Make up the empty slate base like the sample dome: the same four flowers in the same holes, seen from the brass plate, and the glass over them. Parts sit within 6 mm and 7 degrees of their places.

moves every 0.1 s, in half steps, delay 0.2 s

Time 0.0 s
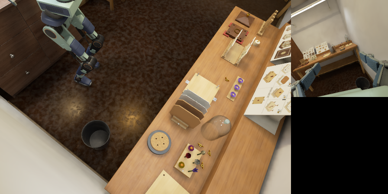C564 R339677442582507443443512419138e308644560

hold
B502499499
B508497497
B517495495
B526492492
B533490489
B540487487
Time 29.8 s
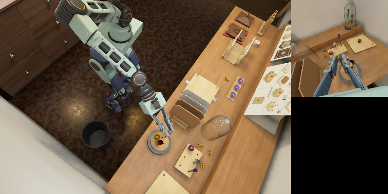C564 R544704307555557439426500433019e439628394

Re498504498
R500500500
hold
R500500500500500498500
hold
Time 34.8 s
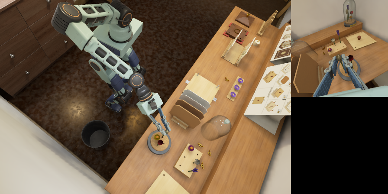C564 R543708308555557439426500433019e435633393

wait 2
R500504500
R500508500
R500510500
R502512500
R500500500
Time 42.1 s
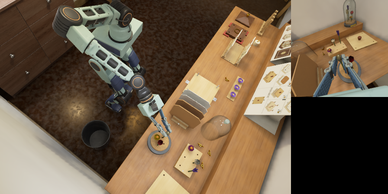C564 R545709307555557439426500433019e436634391

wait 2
R500498500
R498494502
R494494508
R488496514
R490498510
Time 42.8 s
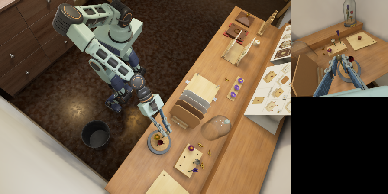C564 R544708307555557439426500433019e436633392

R496500504
hold
hold
hold
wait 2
R500504500
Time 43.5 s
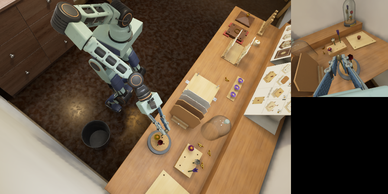C564 R543708309555557439426500433019e435633393

R500510500
R500512500
R500512500
R500500500
hold
hold
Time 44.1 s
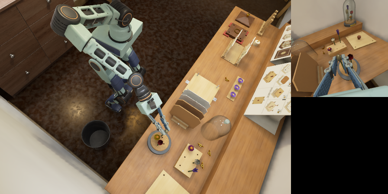C564 R543709309555556439426500433019e434635392

hold
hold
hold
R500496500
R500492500
R504494496498500498500
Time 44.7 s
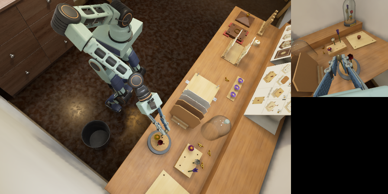C564 R543709309555557439426500433019e435634393

R506498492496500496500
hold
hold
R500500500498500500500
hold
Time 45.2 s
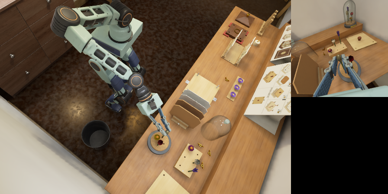C564 R544708308556555438426501433019e433637392

hold
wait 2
R500500498
R500504498
R500510498
R500512500
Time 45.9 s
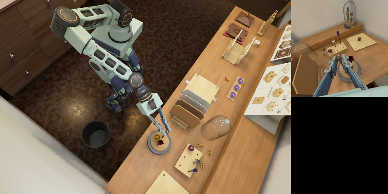C564 R544708308556555438426500433019e433638391

R500512500
R500512502
R500512500
R500512500
R500512500
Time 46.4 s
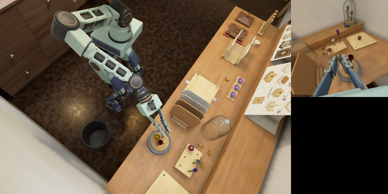C564 R544711308556554438426500433019e432641390

R500512500
R500512500
R500512500
R500512500
R500510500
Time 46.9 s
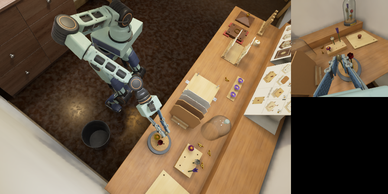C564 R544715307556554438426500433019e431645389

R500500500500500500500
R500500500502500500500
hold
hold
hold
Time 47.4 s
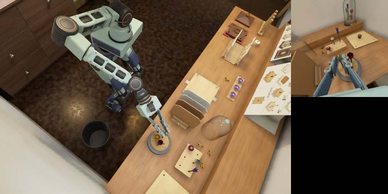C564 R544715307557554438426500433019e431645389

hold
R500502500500500500510
R500502500502500500509
hold
R500498500
hold
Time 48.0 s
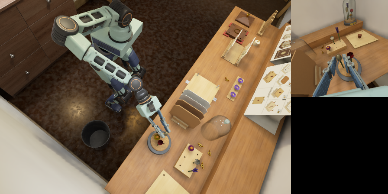C564 R544715308556555438426501433028e431645389

hold
hold
R500488500
R500474500
R500464500
R500464498
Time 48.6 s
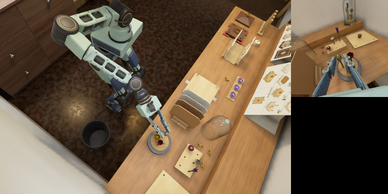C564 R544713308557555438426501433028e432642390

R504472494500502500500
R508484490500506502500
R520492478500514502500
R534496464500522502500
R545500451500528500500
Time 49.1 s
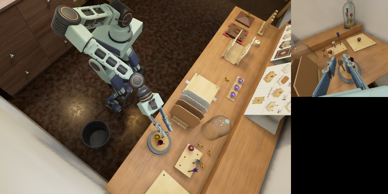C564 R545706306554555436424500435028e437636390

R551500445500530500503
R555500441500532502500
R557500439500532502500
R561500437500532502500
R563500433500530502500
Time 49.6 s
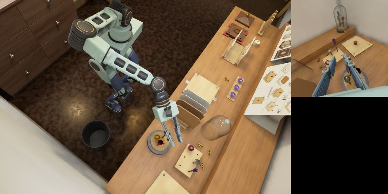C564 R558706292535556425410500457031e459642377

R559502439500522500500
R549502451500516500500e586526485
R530498466500510500500e562514493
R522498478
R508500488498502500500
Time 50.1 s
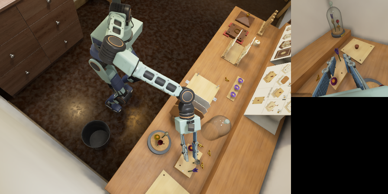C564 R573706277518558421403500477031e484649371

hold
R502500500
hold
hold
hold
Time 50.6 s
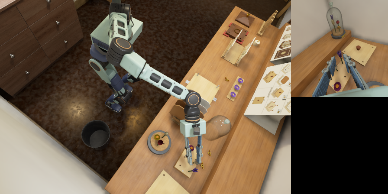C564 R575706275517557420402500479031e486649371

R502506488
R506514478
R510524468
R510524466
R506522470
R504514478
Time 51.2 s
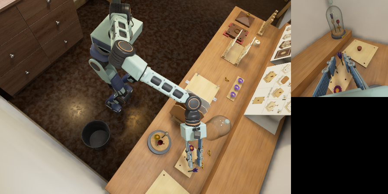C564 R577710270517558420402500479031e491655369

R502508490
hold
hold
hold
hold
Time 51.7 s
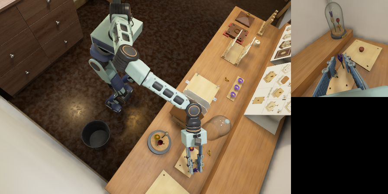C564 R578712266517557420402500479031e493657369

R500498500500500500484
hold
R500500500
hold
hold
R500500500500500500496
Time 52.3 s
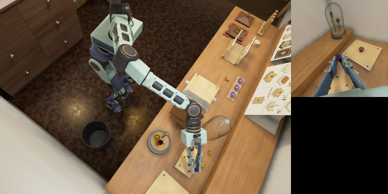C564 R578712266517557420402500479018e493657369

hold
hold
R500486500
R500470498
R500452500
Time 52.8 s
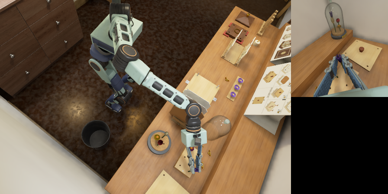C564 R578712266517558420402500479017e493657369

R500454502
R498468502
R492480508
R480484522e472472506
R468486538e454462509
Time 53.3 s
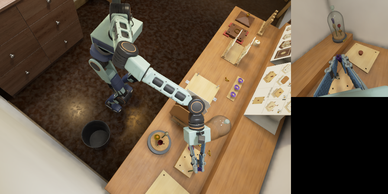C564 R577702267517557420402500479017e491652370

R453484553
R441484565
R431486573
R429492575
R431498575
